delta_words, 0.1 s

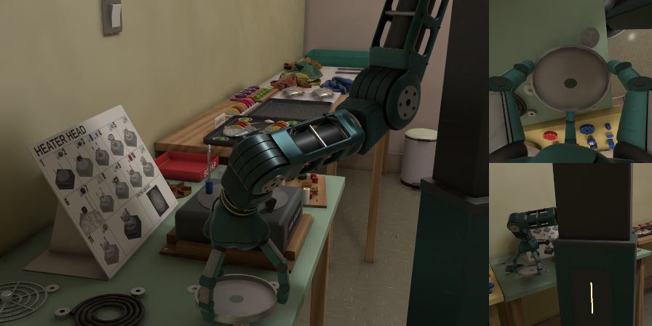R -9 458 780, 0 100 -1, 43 0 -90, 123, tips 0 -70 153, 61 35 153, -59 34 153. Base. Camera 517, 0 30 95, 100 -1 0

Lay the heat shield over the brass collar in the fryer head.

R up 48 away 21 ccw 1 close 15t500510501i484491502m517491501 B500500500
